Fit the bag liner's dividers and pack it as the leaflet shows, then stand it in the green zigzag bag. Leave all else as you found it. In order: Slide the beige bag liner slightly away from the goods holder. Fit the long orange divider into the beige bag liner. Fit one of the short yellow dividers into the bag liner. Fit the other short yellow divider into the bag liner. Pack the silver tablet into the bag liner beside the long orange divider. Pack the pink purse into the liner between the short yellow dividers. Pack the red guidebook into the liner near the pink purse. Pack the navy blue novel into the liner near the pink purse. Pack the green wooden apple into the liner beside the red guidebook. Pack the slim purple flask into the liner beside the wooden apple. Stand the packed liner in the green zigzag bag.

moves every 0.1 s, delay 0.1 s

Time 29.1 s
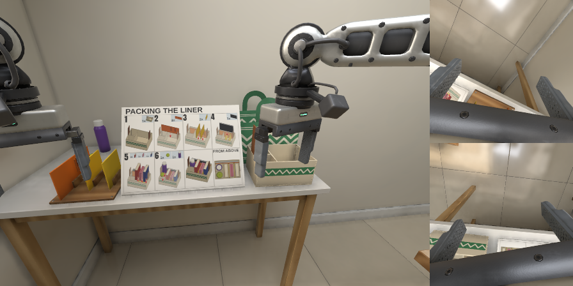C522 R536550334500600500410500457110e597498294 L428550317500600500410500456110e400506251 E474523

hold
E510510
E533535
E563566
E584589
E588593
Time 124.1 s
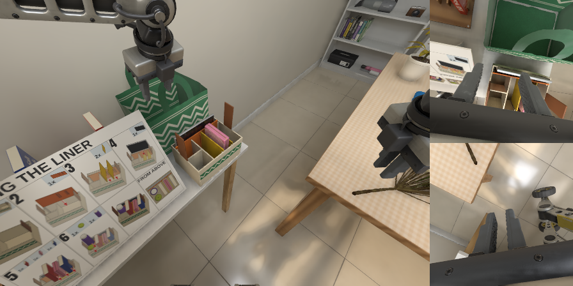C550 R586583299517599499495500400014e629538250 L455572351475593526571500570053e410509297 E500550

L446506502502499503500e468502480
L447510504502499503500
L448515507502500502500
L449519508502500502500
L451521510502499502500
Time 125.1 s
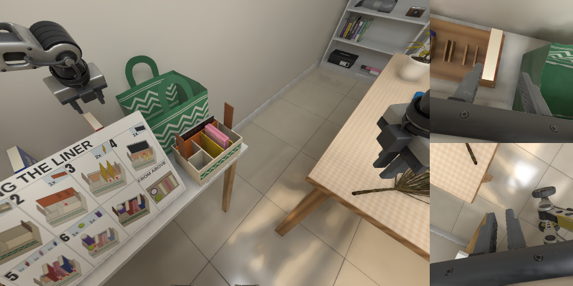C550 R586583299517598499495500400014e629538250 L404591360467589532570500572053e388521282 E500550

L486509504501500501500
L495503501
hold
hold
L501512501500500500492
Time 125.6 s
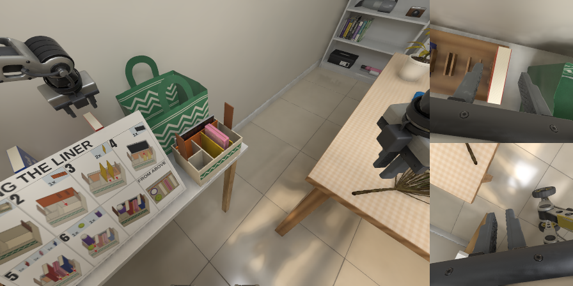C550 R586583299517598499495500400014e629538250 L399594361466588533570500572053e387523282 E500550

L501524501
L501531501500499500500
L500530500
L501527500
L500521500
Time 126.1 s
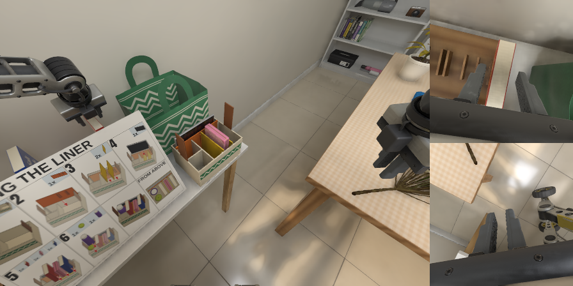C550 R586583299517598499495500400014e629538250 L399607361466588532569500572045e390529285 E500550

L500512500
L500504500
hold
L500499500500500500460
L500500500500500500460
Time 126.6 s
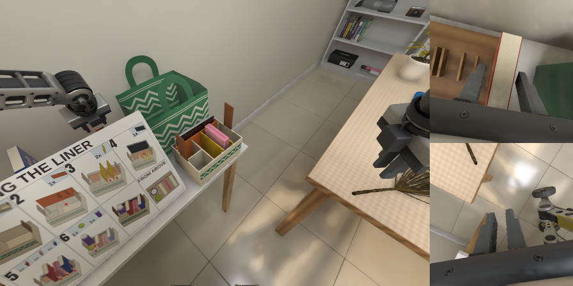C550 R586583299517598499495500400014e629538250 L399612361466588533569500572044e390530286 E500550

L500500500500500500470
hold
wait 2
L500486500
L500471500e496485494
L500457501e496480493
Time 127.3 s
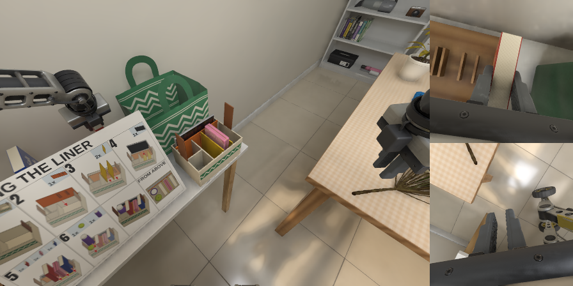C550 R586583299517598499495500400014e629538250 L399608361466588533569500572026e389527284 E500550

L501452500
L501448500
L502446500
L506446499
L512448499e503479496
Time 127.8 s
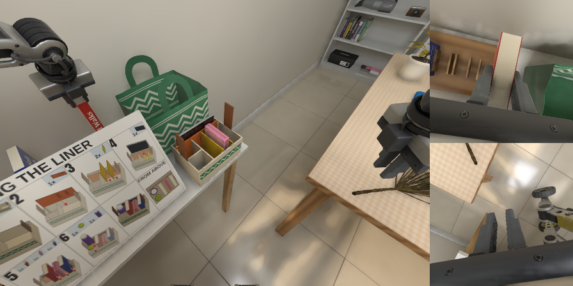C550 R586583299517598499495500400014e629538250 L400581361466588532569500572026e387517280 E500550

L520451498e507478500
L527454497e511479504
L534458497500501500500
L538462496
L541464496
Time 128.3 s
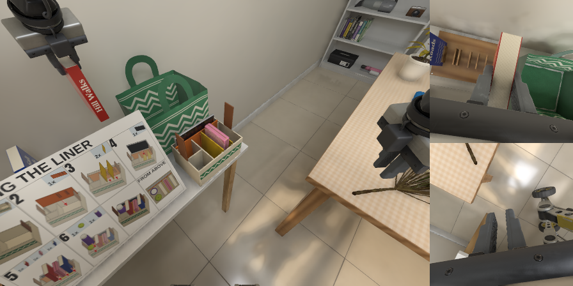C550 R586583299517598499495500400014e629538250 L414556360467588533570500572026e393506282 E500550

L542466496
L544468495
L545472495500501500500
L548476495e530481511
L550481495
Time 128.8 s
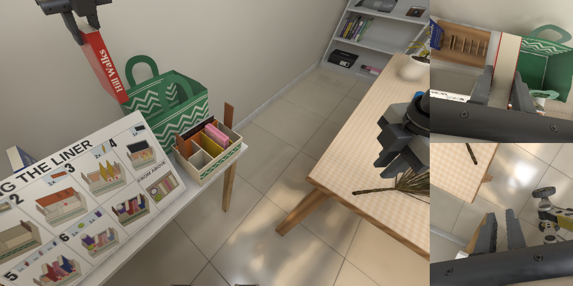C550 R586583299517598499495500400014e629538250 L437540357467589533570500571026e407497288 E500550

L552487495501501501500
L553493494
L553499494
L553504494
L552510495500501500500
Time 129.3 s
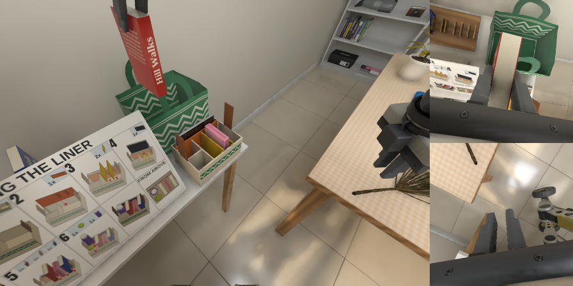C550 R586583299517598499495500400014e629538250 L468536354466588534571500570026e427492295 E500550

L551515495
L547523495
L541531495
L531541496500501500500e524514509
L521547498
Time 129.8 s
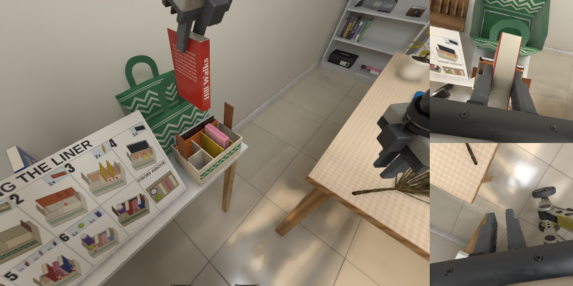C550 R586583299517598499495500400014e629538250 L490548351466588534572501570026e445498301 E500550

L510551499
L503551499
L500543499
L500531499
L501516500
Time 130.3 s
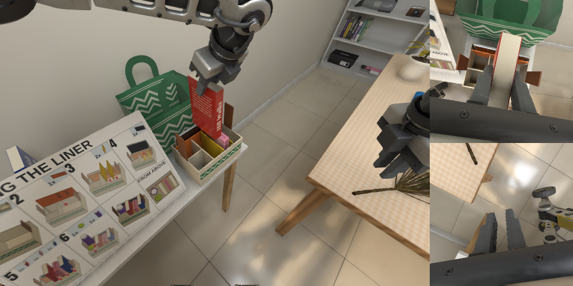C550 R586583299517598499495500400014e629538250 L494573351467588534572500569026e448508305 E500550

L500505500
hold
hold
hold
hold
L500513500
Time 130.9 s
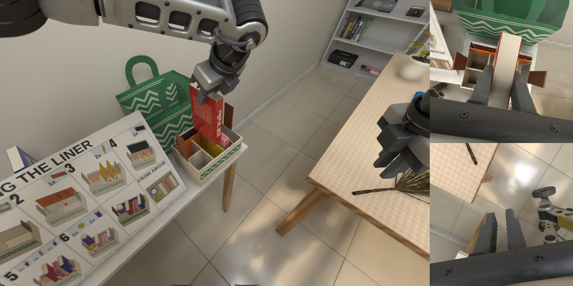C550 R586583299517598499495500400014e629538250 L494576351467588534572501569026e448509306 E500550

L500528500
L500539499501500500500
L500541500
L500543499
L500542499
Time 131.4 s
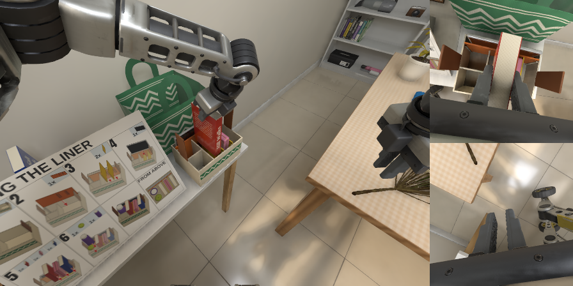C550 R586583299517598499495500400014e629538250 L494596351467588535572500569026e450519308 E500550

L500536499
L500529500
L500523500
L501519499
L500511500
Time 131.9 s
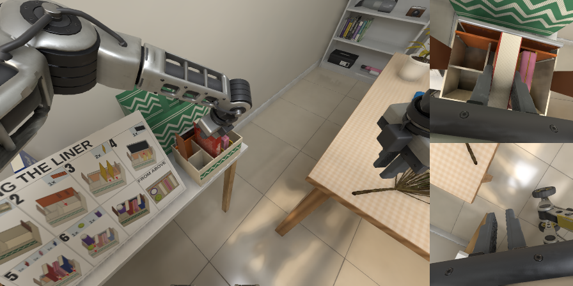C550 R586583299517598499495500400014e629538250 L494611351467588535572500569026e453529309 E500550

L500504500500500500510e504500500
hold
hold
hold
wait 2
L500485500
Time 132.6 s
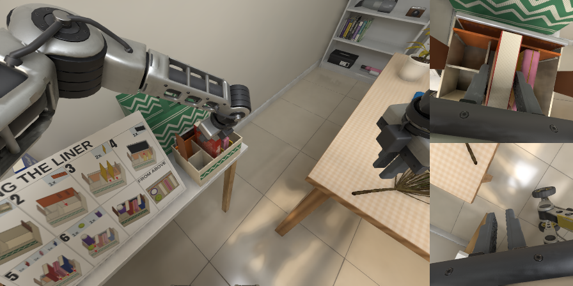C550 R586583299517598499495500400014e629538250 L494613351467588535572500569036e454529309 E500550

L500469500
L497456499
L493452497499499500516
L480456491
L466464485500500500500
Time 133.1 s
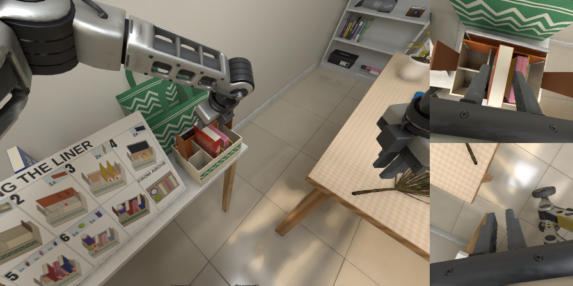C550 R586583299517599499495500400014e629538250 L492593350467588534572500570052e445516308 E500550

L456472482
L452478480
L449482480500499501500e452480481
L448484481
L447487482
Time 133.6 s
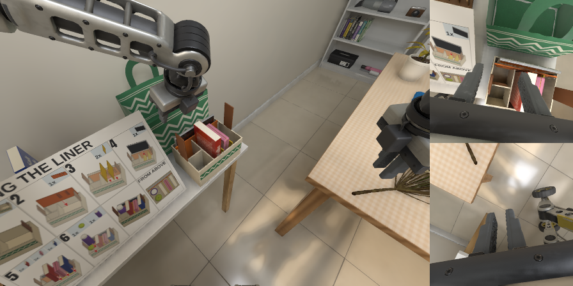C550 R586583299517599499495500400014e629538250 L468580340467587535572499570052e420504299 E500550

L446489482
L445492483
L445494485500499501500e453502463
L445496485e455508460
L446498486e454522458
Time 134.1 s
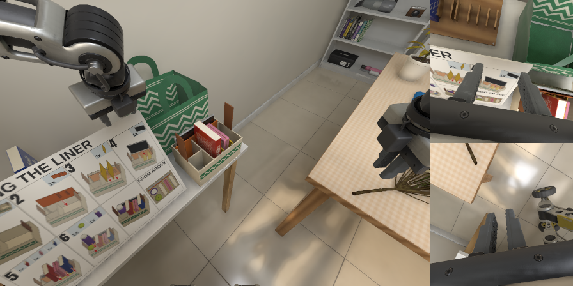C550 R586583299517599499495500400014e629538250 L438575331466587535571500570052e393505280 E500550

L445501488e456534456
L443503489e462537452
L443506490500499501500e469537451
L444508491e477536452
L444510492
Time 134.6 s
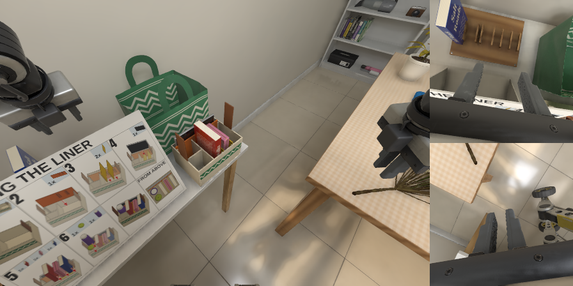C550 R586583299517599499495500400014e629538250 L409576325466587535571500570052e374524255 E500550

L445512493500499501500
L445514495
L446516496
L447519497501500500500
L450521497
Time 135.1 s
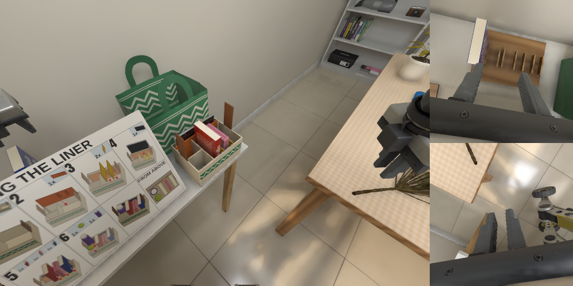C550 R586583299517599499495500400014e629538250 L379583322465587534570500571052e370536235 E500550

L463524498
L479524499500499501500
L492515500
L499505500
hold
